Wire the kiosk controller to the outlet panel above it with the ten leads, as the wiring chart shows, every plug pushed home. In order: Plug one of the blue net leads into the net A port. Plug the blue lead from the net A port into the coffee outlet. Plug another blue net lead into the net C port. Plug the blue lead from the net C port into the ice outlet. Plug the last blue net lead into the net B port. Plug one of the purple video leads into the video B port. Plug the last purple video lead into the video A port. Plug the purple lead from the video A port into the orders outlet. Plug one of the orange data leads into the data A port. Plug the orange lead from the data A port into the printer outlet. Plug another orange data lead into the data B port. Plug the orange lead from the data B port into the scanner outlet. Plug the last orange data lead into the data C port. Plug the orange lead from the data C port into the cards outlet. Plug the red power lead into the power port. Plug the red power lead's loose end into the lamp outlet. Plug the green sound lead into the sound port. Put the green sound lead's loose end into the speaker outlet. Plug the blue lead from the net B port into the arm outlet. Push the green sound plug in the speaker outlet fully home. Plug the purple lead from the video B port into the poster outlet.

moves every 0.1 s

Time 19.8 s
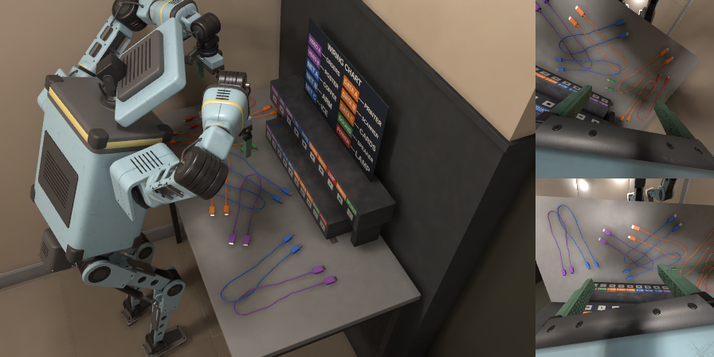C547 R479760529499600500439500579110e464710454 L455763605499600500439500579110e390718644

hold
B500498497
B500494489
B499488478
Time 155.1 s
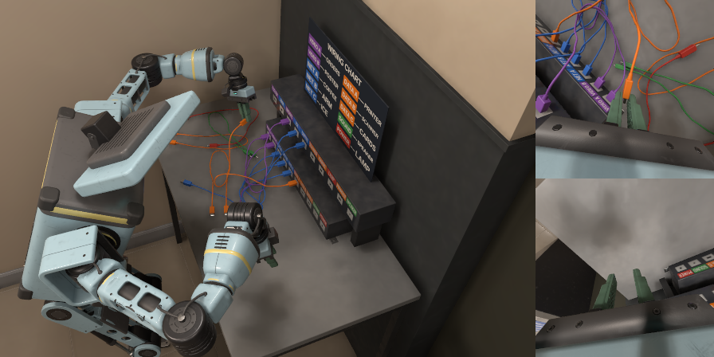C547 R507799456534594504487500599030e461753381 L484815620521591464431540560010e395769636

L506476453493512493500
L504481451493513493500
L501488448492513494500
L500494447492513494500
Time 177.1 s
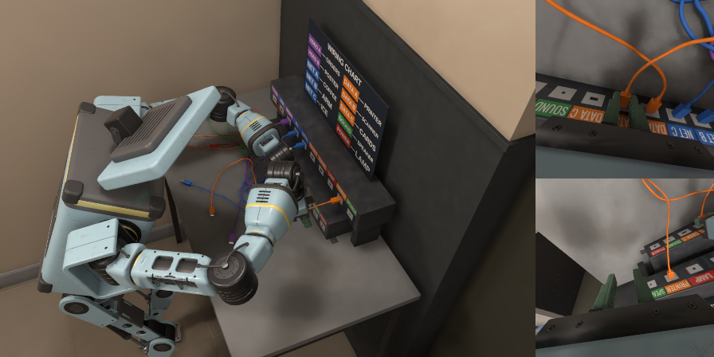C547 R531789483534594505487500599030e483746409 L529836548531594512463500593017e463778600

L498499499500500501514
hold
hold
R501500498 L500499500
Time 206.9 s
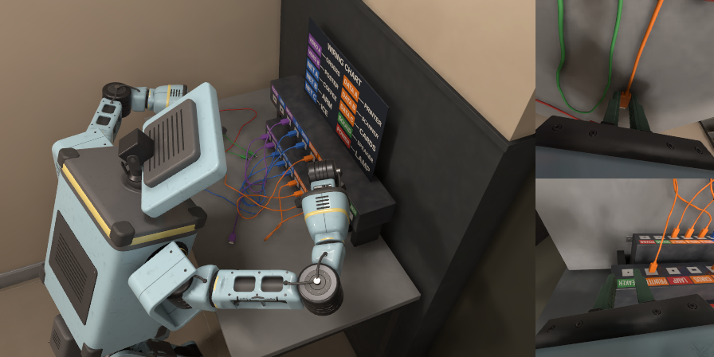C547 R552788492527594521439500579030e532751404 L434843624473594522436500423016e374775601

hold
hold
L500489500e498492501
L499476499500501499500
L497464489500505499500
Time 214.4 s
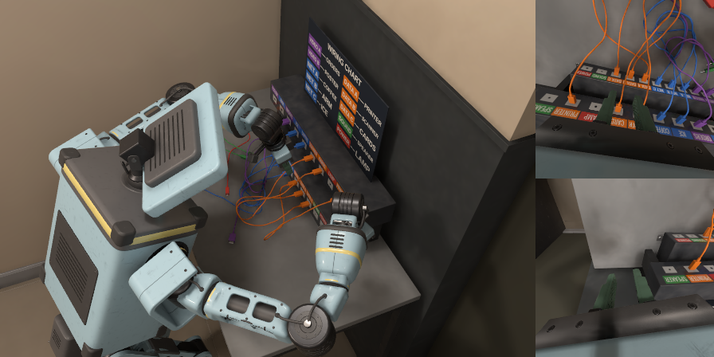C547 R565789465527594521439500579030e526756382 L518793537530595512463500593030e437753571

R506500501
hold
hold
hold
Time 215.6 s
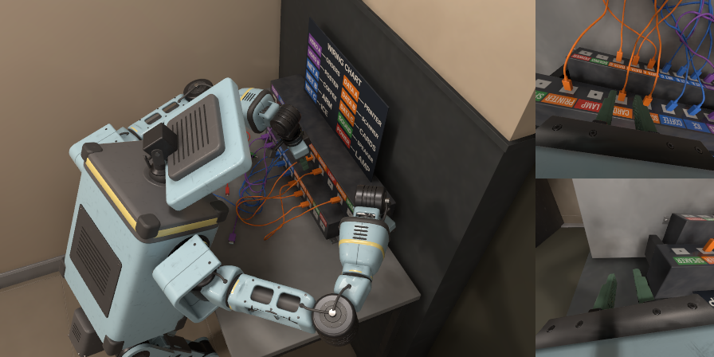C547 R579788470527594521439500579030e539756388 L531793542530595512463500593030e450753576

hold
hold
hold
hold
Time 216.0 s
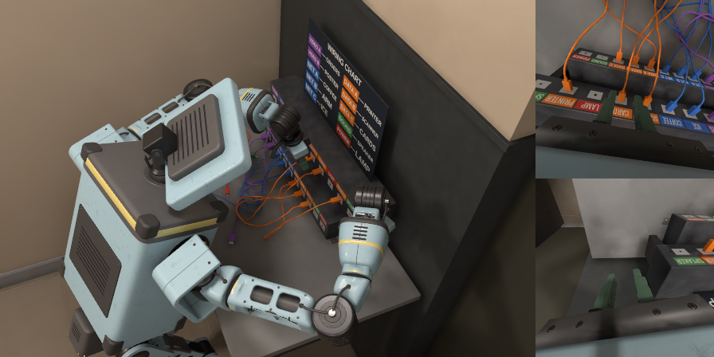C547 R579789470527594520439500579030e539756388 L531793543530595512463500593030e450753576

hold
hold
hold
L492504504500507500500
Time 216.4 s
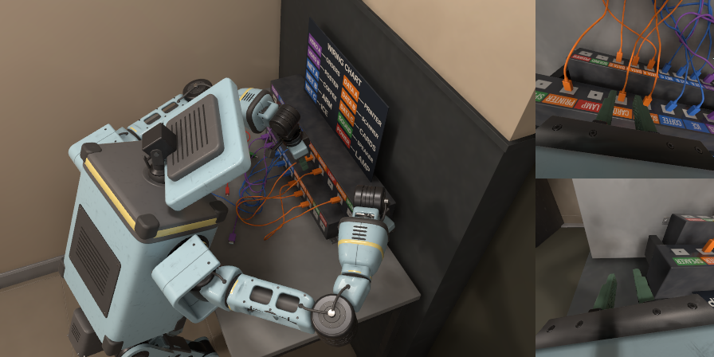C547 R579789470527594520439500579030e539756388 L531793543530595511464500593030e450753576

L482509509500515499500
L473514511500523499500
L466517510500529500500
L463519509500532500500
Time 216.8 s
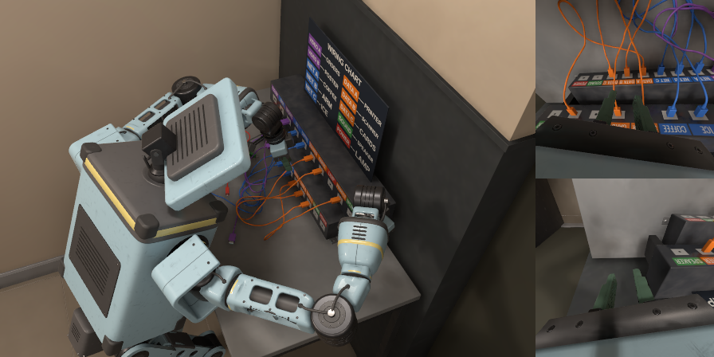C547 R579789470527594521439500579030e539756388 L518799547533594499501500600030e439759588

L462520509500534500500e461517528
L461520509500534500500e461515524
L460520510500534500500
L461520510500534500500
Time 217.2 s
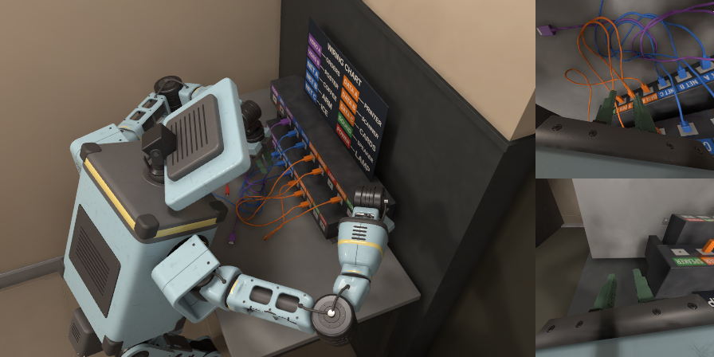C547 R579789470527594521439500579030e539756388 L501808551529594483550500587030e422767599

L461519510500534500500
L460520510500534500500
L459520510500534500500
L459520510500534500500e469509506
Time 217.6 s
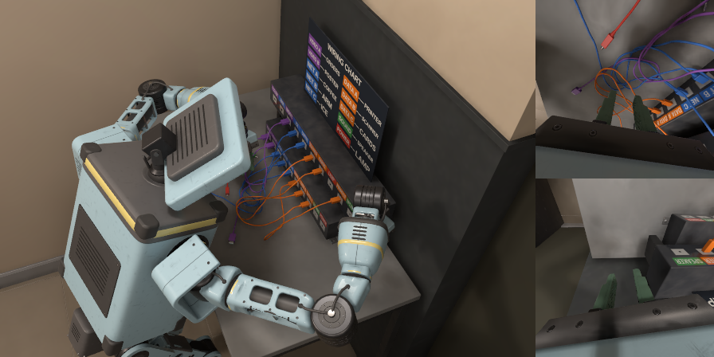C547 R579789470527594521439500579030e539756388 L483817555518594470586500551030e406774604

L460520511501534500500e471506505
L462522511501532501500
L467525509500527501500
L480523505500518500500
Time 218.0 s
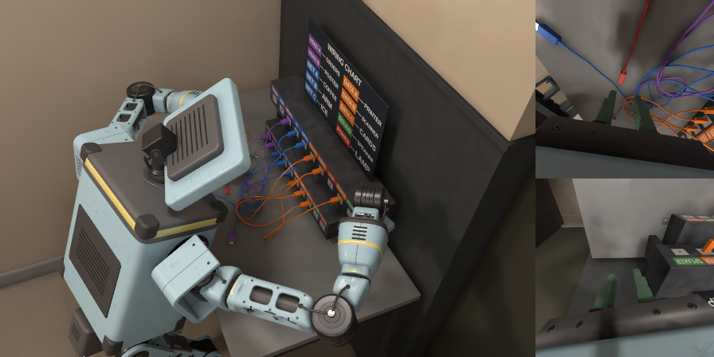C547 R579789470527594521439500579030e539756388 L468827560504594466600500510030e395778605

L492520501500508500500
L498512500
hold
hold
hold
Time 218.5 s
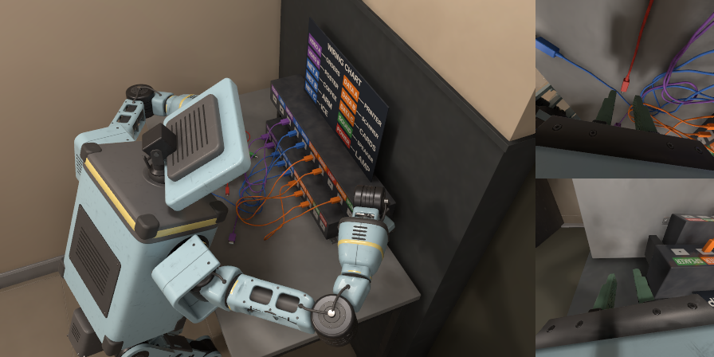C547 R579789470527594520439500579030e539756388 L467831560502594466600500506030e393780605

L501508497500500500496
L501516494500501501500
L500522494
L501522495
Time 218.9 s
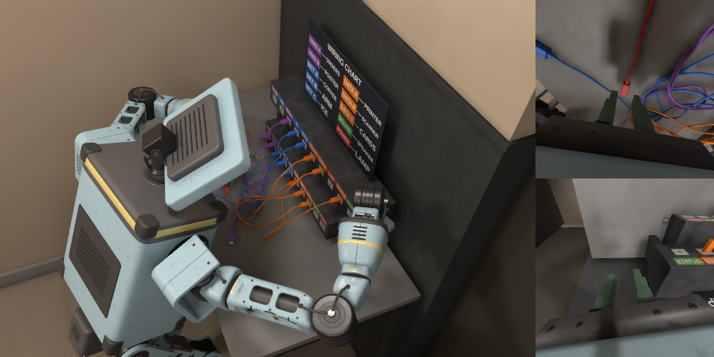C547 R579789470527594520439500579030e539756388 L467837558501594466600501505026e395783605

L500520498
L500516499
L500510500
hold
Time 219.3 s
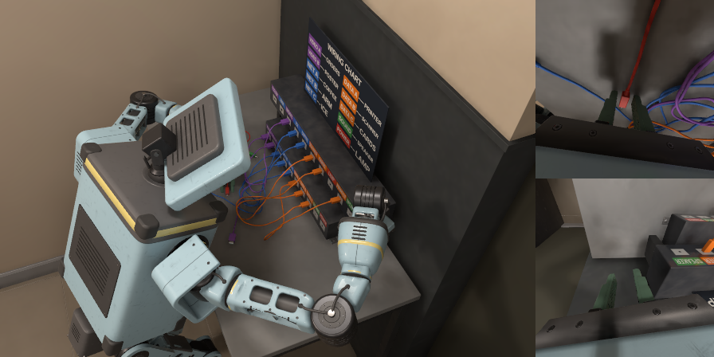C547 R579788470527594520439500579030e539756388 L467843557501594466600501505026e395786604

hold
hold
L500502500500500500474
hold
hold
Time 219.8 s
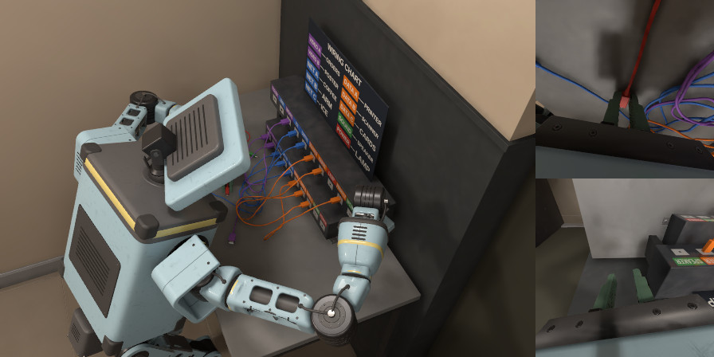C547 R579789470527594520439500579030e539756388 L467843557501594466600501505013e395786604

hold
hold
hold
L500489500e500492502
L500475499e500486503
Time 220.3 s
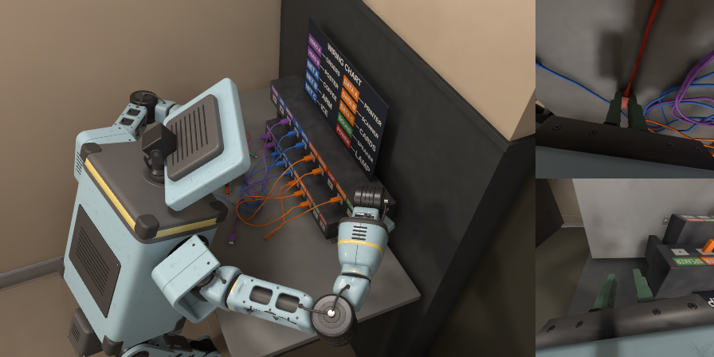C547 R579789470527594520439500579030e539756388 L467842557501594466600501505012e395785604

L500462493500496500500e500483503
L499457484500490500500
L499466469500481500500
L501479457500473500500
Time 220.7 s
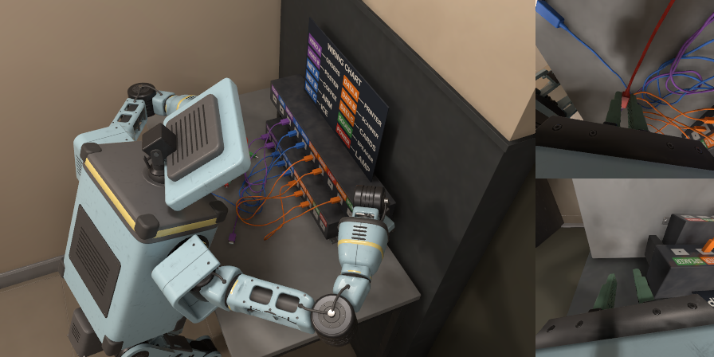C547 R579788470527594520439500579030e539756388 L467826550507594467598500521012e396778605

L507486453500469500500
L514487455499468500500
L519487457499467500500e545492490
L522487458499467500500
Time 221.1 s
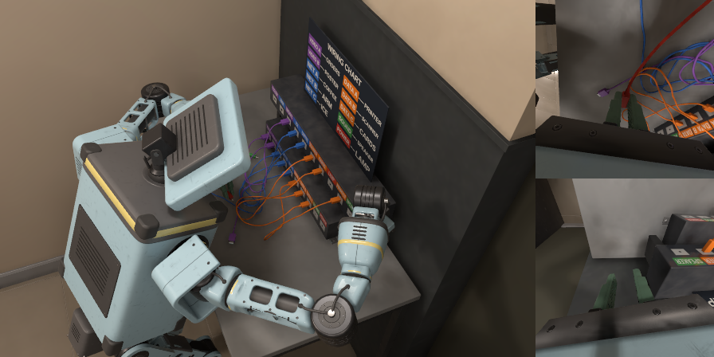C547 R579789470527594520439500579030e539756388 L472820530521594474577500564012e411776603

L527488460500466500500e560496477
L535488463500465501500
L542487468499466501500
L546488474499469500500
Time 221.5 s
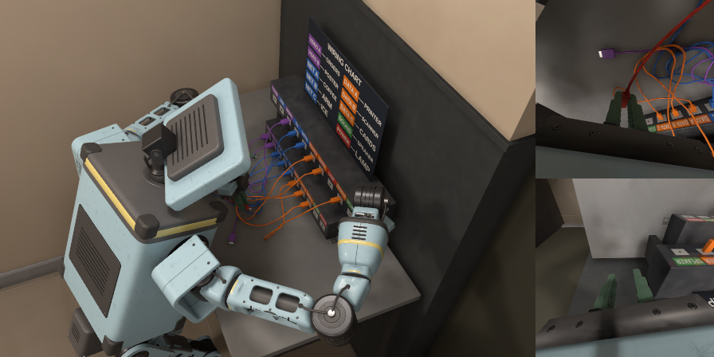C547 R579789470527594520439500579030e539756388 L487814514530595488536500593012e437773589

L548490480500472500500
L551490485500474500500
L553491487500476499500
L553492489500478499500
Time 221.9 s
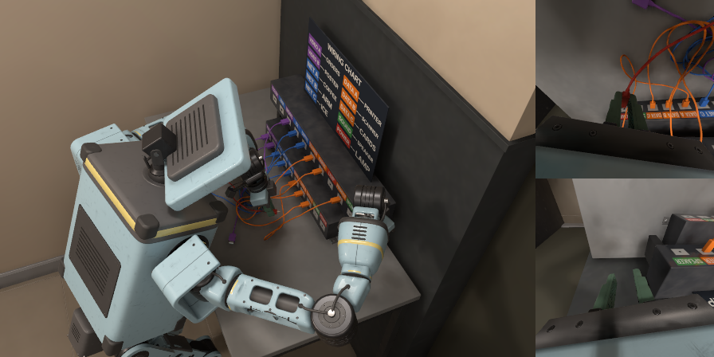C547 R579789470527594520439500579030e539756388 L509810506532595501497500600012e454769573

L553493491500478500500e525489461
L554495492499479500500e523490458
L547504494500483499500
L535521498500488499500
